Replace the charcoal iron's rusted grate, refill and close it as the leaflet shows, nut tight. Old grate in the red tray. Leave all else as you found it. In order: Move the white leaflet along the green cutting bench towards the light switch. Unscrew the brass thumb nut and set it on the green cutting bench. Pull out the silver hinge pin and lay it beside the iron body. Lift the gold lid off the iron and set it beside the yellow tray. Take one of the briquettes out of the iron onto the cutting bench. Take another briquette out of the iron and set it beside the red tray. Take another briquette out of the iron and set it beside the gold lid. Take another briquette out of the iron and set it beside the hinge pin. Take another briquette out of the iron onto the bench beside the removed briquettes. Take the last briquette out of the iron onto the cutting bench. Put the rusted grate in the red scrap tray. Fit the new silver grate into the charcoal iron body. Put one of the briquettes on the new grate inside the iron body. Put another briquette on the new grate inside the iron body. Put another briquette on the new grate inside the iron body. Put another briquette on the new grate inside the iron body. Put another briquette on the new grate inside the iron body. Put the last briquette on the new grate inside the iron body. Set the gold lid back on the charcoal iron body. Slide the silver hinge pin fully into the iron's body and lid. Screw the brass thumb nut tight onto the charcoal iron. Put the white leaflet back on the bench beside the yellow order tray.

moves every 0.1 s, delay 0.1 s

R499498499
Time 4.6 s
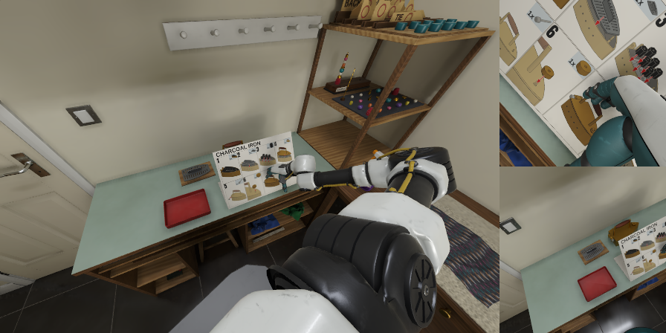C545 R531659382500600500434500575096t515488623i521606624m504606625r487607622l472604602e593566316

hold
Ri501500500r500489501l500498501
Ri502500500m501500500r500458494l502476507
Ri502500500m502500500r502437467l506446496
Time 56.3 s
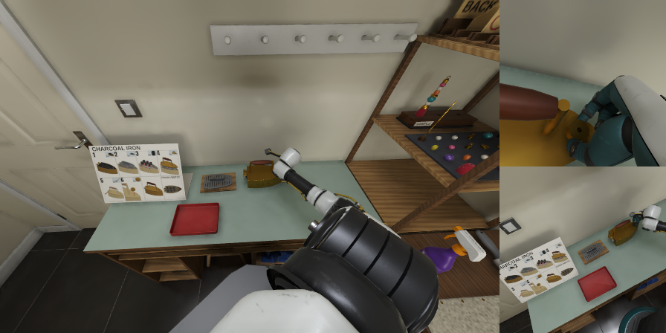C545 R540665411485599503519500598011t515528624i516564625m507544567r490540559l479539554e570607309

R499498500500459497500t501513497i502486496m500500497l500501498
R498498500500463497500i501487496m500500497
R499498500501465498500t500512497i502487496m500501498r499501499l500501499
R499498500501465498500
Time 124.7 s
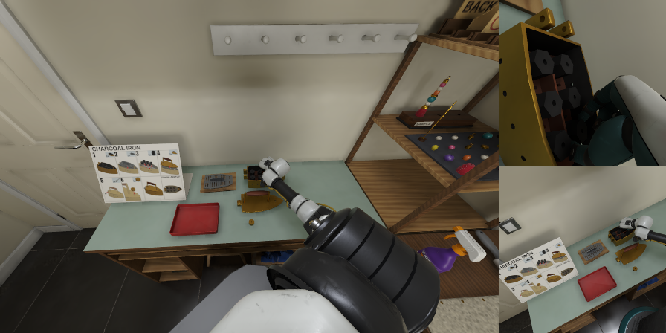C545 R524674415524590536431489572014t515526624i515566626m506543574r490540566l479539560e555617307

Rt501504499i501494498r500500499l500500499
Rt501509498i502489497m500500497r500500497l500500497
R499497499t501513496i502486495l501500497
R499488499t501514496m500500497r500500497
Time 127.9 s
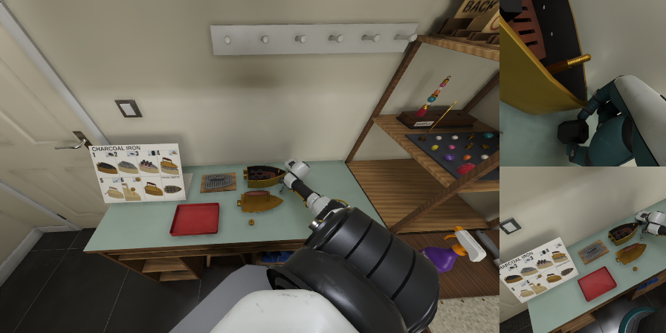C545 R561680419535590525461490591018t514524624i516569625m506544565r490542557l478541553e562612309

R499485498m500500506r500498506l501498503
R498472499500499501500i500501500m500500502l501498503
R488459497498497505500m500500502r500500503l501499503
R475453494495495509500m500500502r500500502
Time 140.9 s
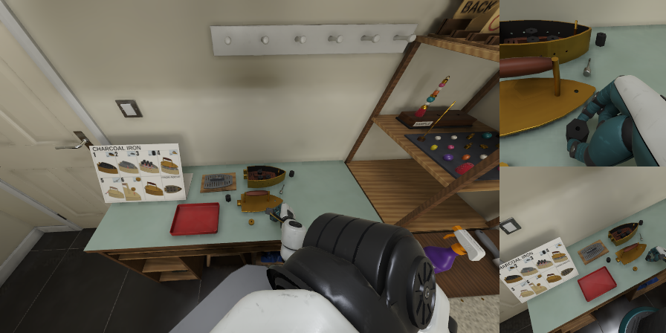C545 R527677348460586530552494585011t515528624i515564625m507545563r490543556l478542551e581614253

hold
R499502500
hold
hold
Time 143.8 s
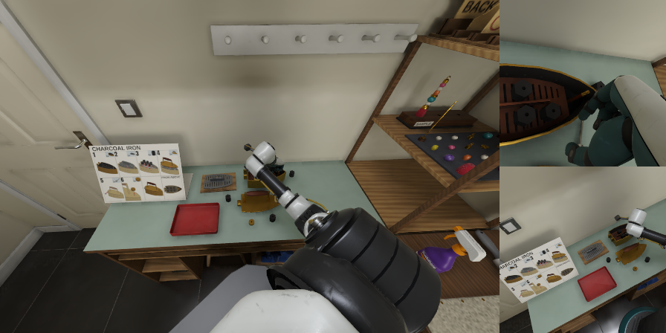C545 R525658399501599486561510579019t515523624i515571625m506544574r490541566l479539559e543617312

R498519522495501494500
R499518511498501496500
R500511503
hold
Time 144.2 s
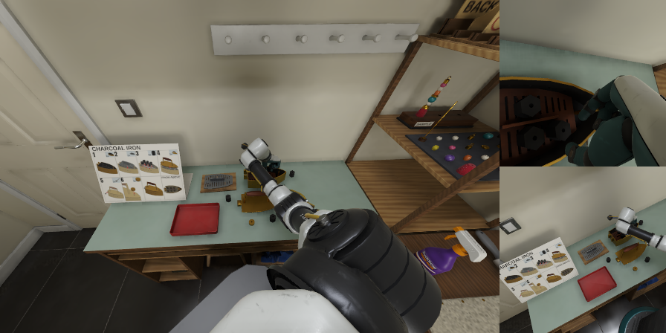C545 R525664405507598481562511578019t515523624i515571625m506544574r490541566l479539559e532614317

R501499499
hold
R500500499500500500500
R500506499
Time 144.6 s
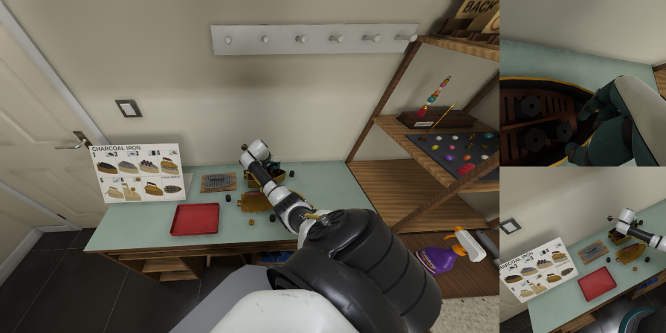C545 R525665405507598481562510578019t515523624i515571625m506544574r490541566l479539559e532615318

R499516499
R500522498
R499521498
R500513498
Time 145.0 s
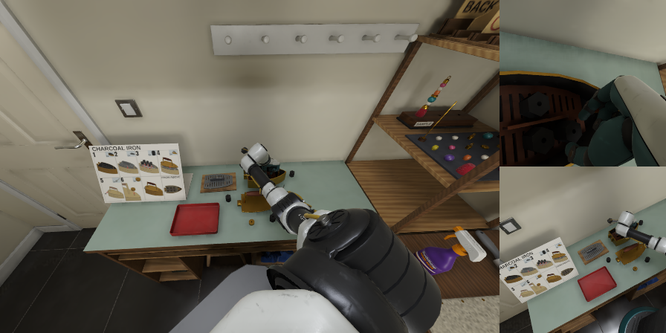C545 R525672405507598481562511578019t515523624i515571625m506544574r490541566l479539559e530615317

hold
hold
hold
R500499499
Rt500503500i500496500
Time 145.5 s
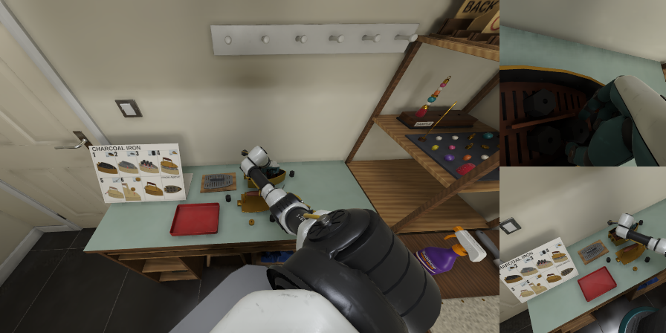C545 R525674405507598481562510578019t515523624i515571625m506544574r490541566l479539559e529615317

R500498499t500504500i500495500
Rt500504500i500495500
Rt500503500i500495500
Rt500499500i500499500
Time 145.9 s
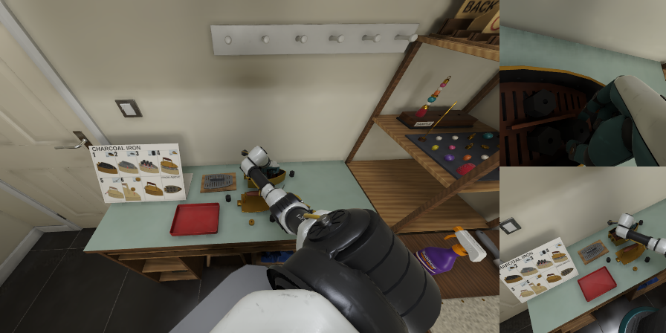C545 R525674405507598481562510578014t515526624i515566626m506544574r490541566l479539559e529615317

Rt500504499i501494498m500500499
Rt500510498i501490497m500500497r500500497l500500498
Rt501515496i502487496l501500497
Rm500500497r500500497
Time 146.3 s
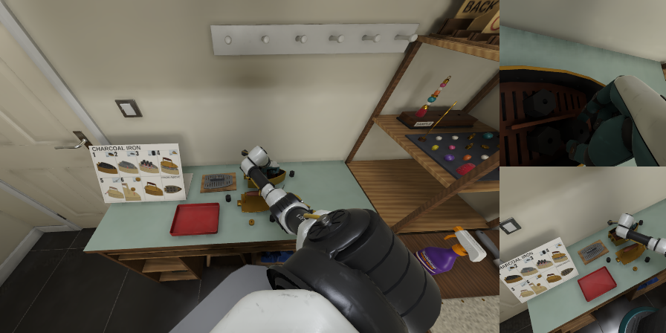C545 R525674405507598481562510578012t515527624i515564625m506544572r490541563l479539558e529615317

R500491499i502487496m500500497r500500497l501501497
R500482499m500500497
R500469499m500500497r500500497l500500498
R501461498m500500497r500500497l500500498
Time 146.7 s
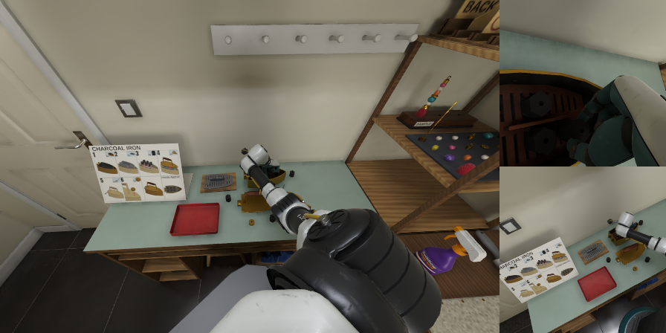C545 R525669405507598481562510578011t516528624i516565625m507544568r490540560l479540555e531615317

R510460494
R523466488m500500497r500501498l500501498
R537482482
R545501478
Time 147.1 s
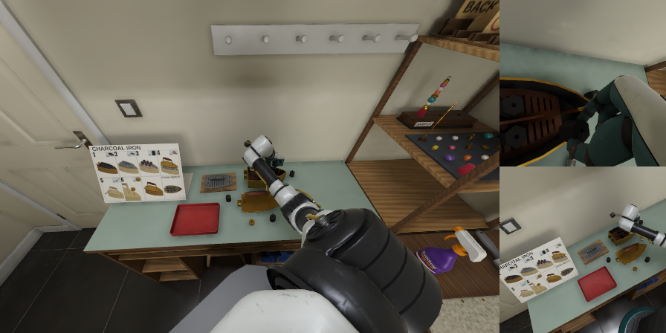C545 R533657402507598482562510578011t516528624i515565625m507544565r490541558l479540552e543614316

R548517477499500500500m500501498r499501499l500501499
R546524478
R541529480
R535533482r500501499l500501499
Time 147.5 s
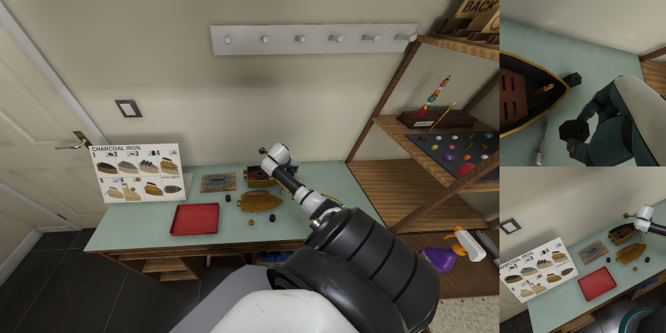C545 R550665394507598481562511578012t516528624i515565625m507545563r490542557l478541552e563612309

R525534487
R514530492
R505523497
R500516499
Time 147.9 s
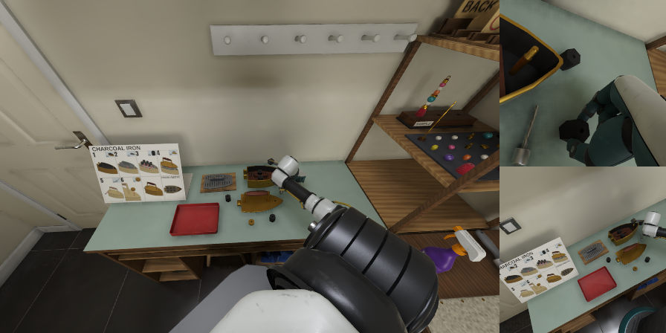C545 R557678391507598481562511578012t516528624i515565625m507545563r490543556l478542551e566613305

R499508500
hold
hold
Rt501511497i502489497
Rt500505499i500495499
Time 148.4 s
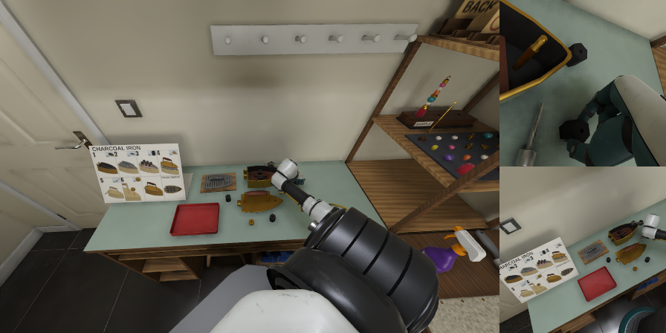C545 R557680391507598481562511578012t516528624i515564625m507545563r490543556l478542551e564615305

Rt500499500i500501500
Rt500497500i500503500
Rt500497500i500503500
hold
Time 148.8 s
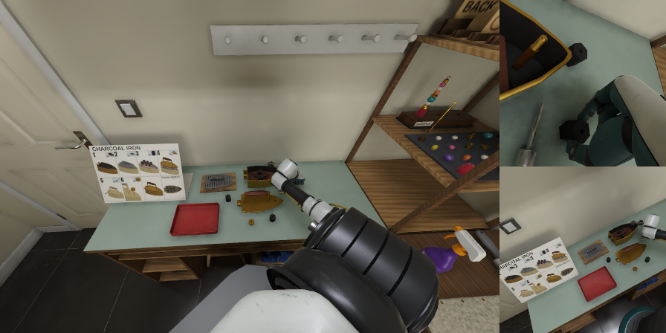C545 R557680391507598481562511578017t515525624i515568625m507545563r490543556l478542551e564615304

Ri500502500m500499503r500499502l500499501
Ri500502500m500499507r500497503l501497503
R499497499t500499500i500502500m500498507r500498506l500499504
R499489499m500500506r500499504l500499503
R498478500i500501500m500500505r500500503l500501504
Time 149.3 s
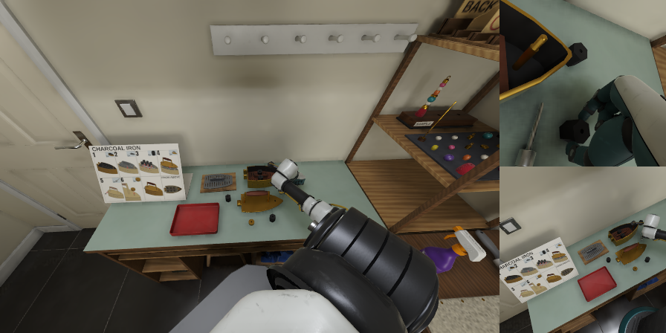C545 R557680391507598481562511578018t515524624i515570625m507543570r490540561l478540554e565614304

R490464503503504501500m500500502r500500502l501499504
R480457505506509502500m500500502r500500502l501499504
R464461509510516504500r500500502
R452472512513522505500r500500502
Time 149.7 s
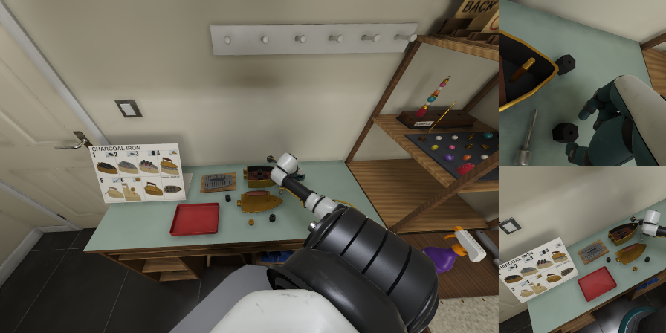C545 R552667392504599486567508574019t515523624i515571625m507543573r490540564l479539559e565612307

R444487515516525505500r500500502
R441496516517526505500
R442502515516526505500
R443504514516526506500
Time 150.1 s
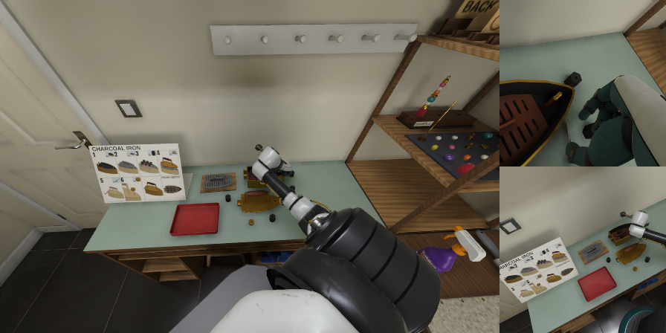C545 R532663399496600506587501549019t515523624i515571625m507543574r490540566l479539560e540620309

R453504511514521504500
R465503508511515503500
R481500504506509502500
hold
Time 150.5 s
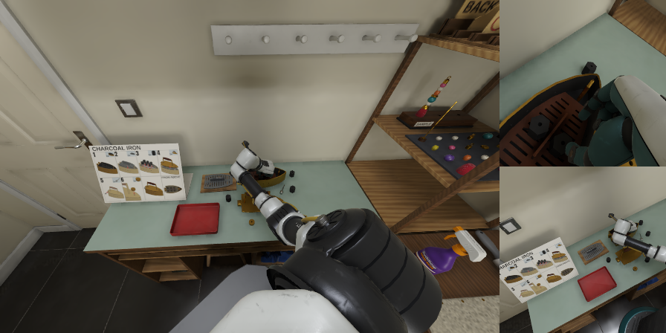C545 R516665404494597524597500525019t515523624i515571625m507543574r490540566l479539560e523619311

hold
R500499498
hold
R500502498
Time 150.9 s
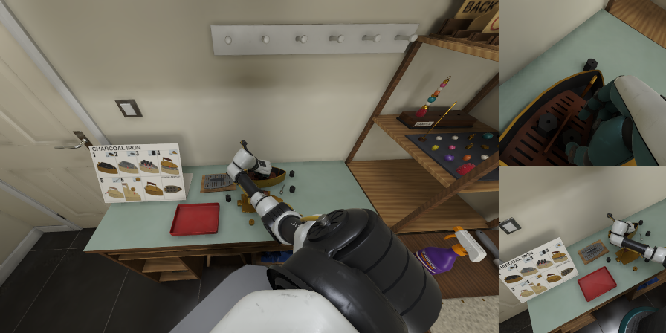C545 R514665404494597525597500523019t515523624i515571625m507543574r490540566l479539560e522619311

R500512498
R501520498
R500523498
R500517499
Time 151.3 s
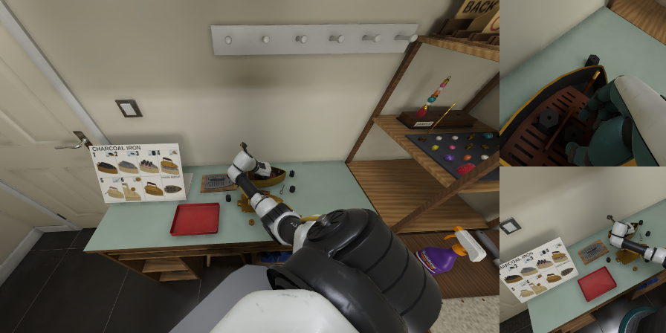C545 R515670404494597525597500523019t515523624i515571625m507543574r490540566l479539560e522619311

hold
R500501499
hold
hold
hold
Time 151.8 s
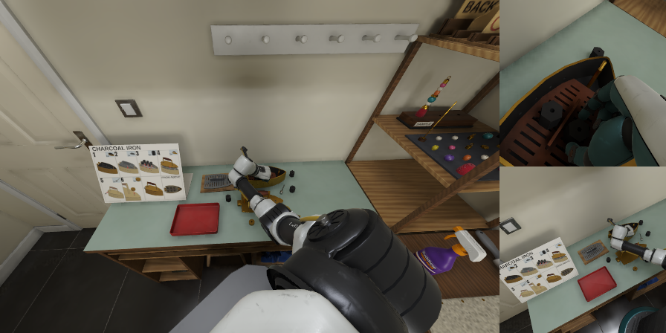C545 R515674404494597525597500523019t515523624i515571625m507543574r490540566l479539560e521619311

hold
R500498498
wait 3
Rt500504500i500496500
R500498499
Ri500496500
Rt500503500i500496500
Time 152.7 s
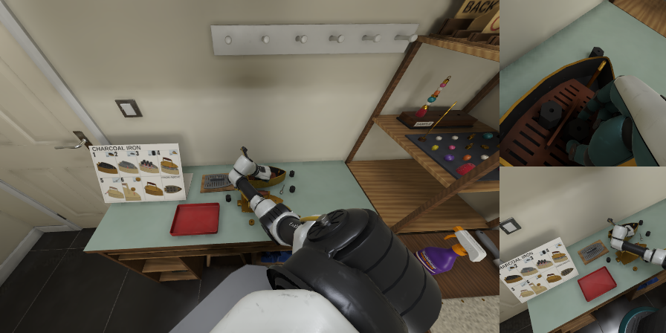C545 R515674404494597525597500523014t515527624i515568625m507543574r490540566l479539560e521619310

Ri500496500
Rt500499500i500499500
Rt500505499i501494498m500500499r500500499l500500499
Rt501511498i502489497m500500497r500500497l501500497
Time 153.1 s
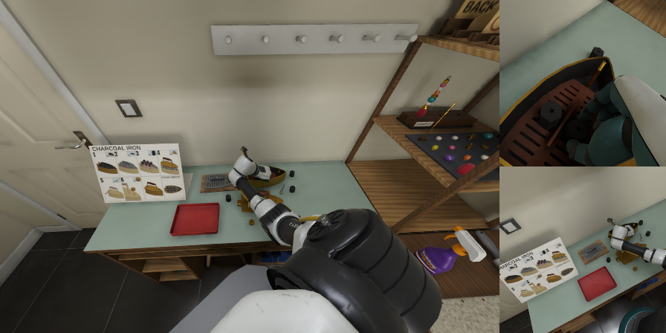C545 R515674404494597525597500523013t515527624i515566625m507543574r490540566l479539559e521619311

R500494499t501514496i502488496
R500485498m500500497r500500497l501501497
R501473498t501514496i501487496m500500497r500500497l501500497
R503461499m500500497l500500498
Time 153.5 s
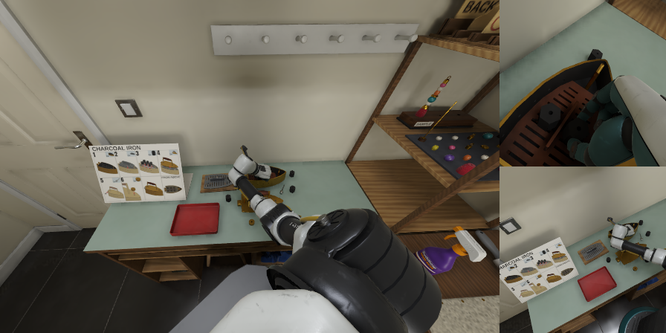C545 R515669404494597525597500523011t515529624i516565625m507543570r490540562l479540556e522619310

R512459499t502513497m500500497r500500497l500500498
R532467499
R551481498m500500497r500501497l500501498
R563489498
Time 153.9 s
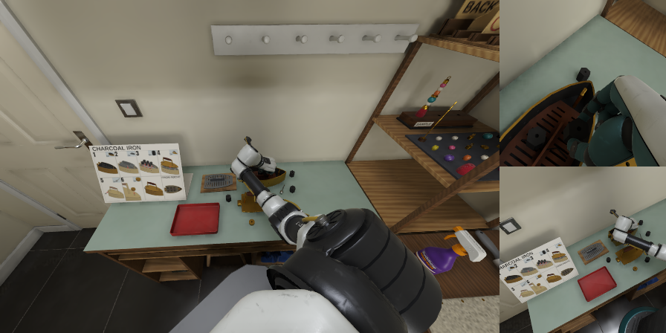C545 R526658404494597525597500523011t515529624i515565625m507543566r490540559l479540553e535619311

R564494498
R564497498m500501498r500501499l500501499
R562503498
R559512498
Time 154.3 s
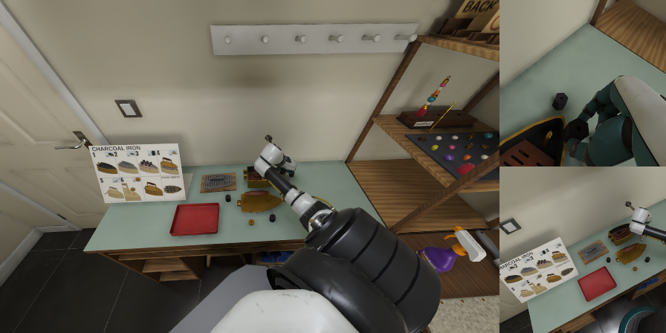C545 R549657404494597525597500523011t515529624i515565625m507544564r490541557l478541552e558614310

R553522498i502487497m500501499r499501499l500501499
R541533498
R528538498
R515538498
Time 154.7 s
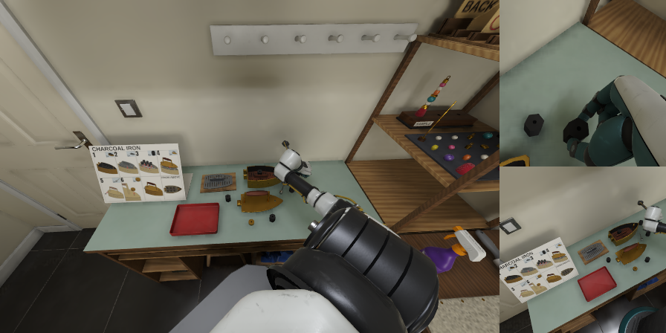C545 R566669403493597525597501523011t515529624i515565625m507545563r490542556l478542551e567611308

R506532499501500499500
R501523499
R499514499
hold
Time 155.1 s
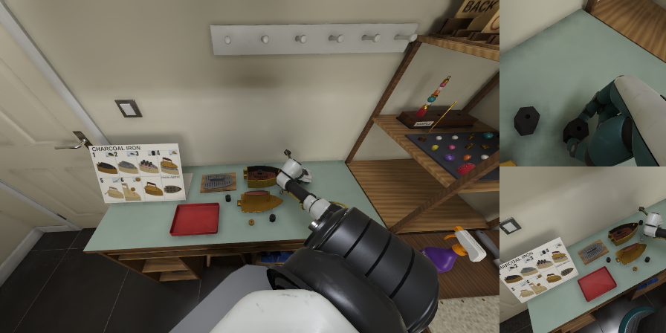C545 R568679403494597525597500523011t515529624i515565625m507545563r490542556l478542551e562614307

R499500499
hold
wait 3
R499499500
hold
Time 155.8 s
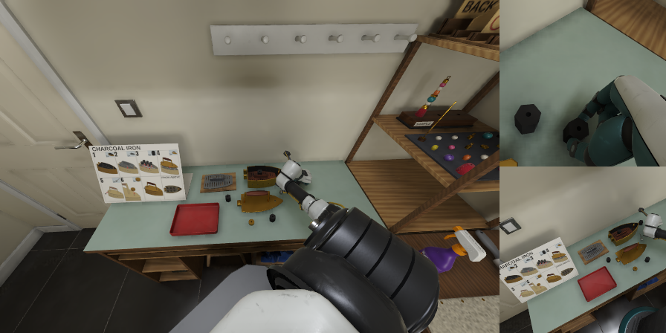C545 R568680403494597525597500523011t515529624i515565625m507545563r490542556l478542551e561614307

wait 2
Rt500508498i501492498r500501500
R499499499t500501500i500499500r500501500
Rt500498500i500502500r500499500
Rt500496500i500504500r500499500
Rt500496500i500504500
Rm500500501
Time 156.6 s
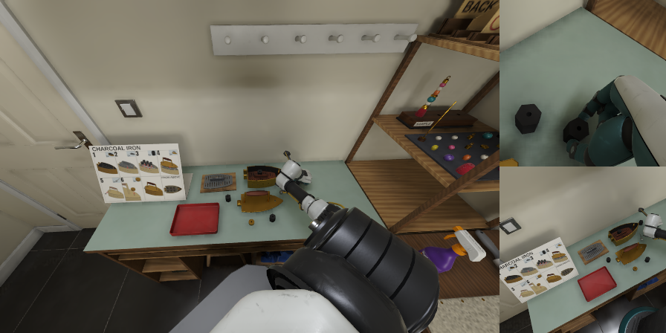C545 R568680403494597525597500523016t515526624i515568625m507545563r490541556l478542551e561614307

Rm500499505r500499504l500499501
Rt500499500m500499506l501498505
R499494499m499500506r500499507l501497505
R499484499t500499500m499500506l501499505
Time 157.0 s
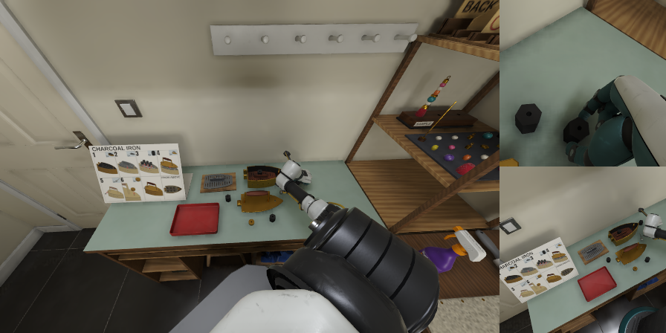C545 R568680403494597525597500523019t515524624i515570626m507544568r490540560l478540554e561614307

R494472501m500499505r500500504l500499504
R481462503502500500500r500500502l500500503
R464461506503500501500m500500502r500500502
R451466508504500501500
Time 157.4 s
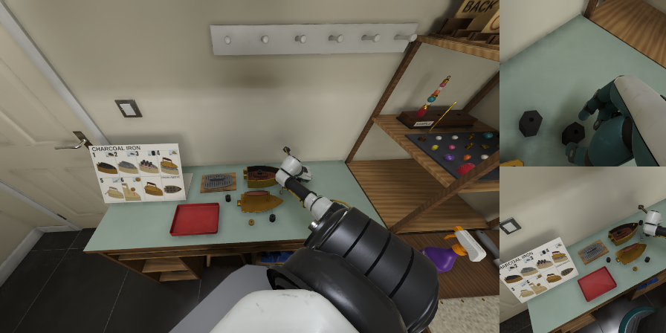C545 R563670404494596527597500523019t515523624i515571626m507543573r490540565l478539559e563613308

R444475510505499501500
R441482511505500501500
R440485511505500501500
R440488511505500502500
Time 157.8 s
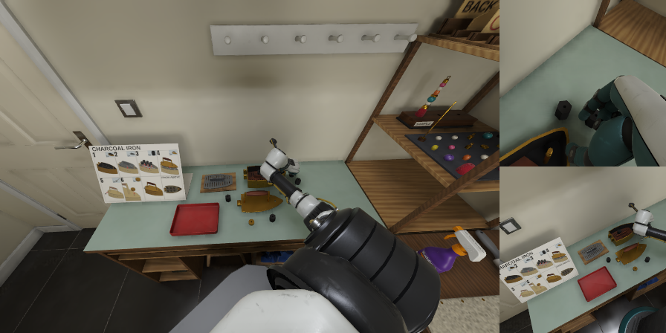C545 R543661408493594533597500523019t515523624i515571626m506544574r490540566l478539559e547617311

R440493510506500502500
R441501510506500501500
R449509508505500501500
R465515505
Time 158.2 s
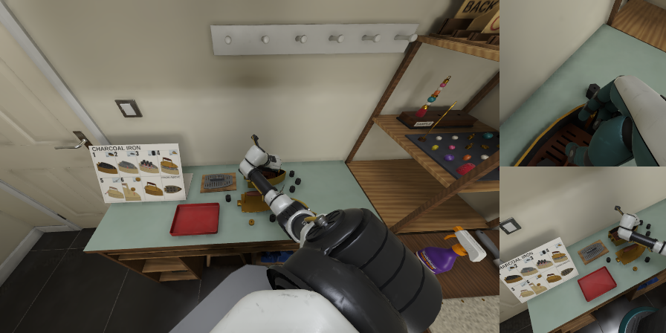C545 R521659413491592539597500523019t515523624i515571626m506544574r490540566l478539559e527618313

R482516502
hold
hold
R501498499501500500500
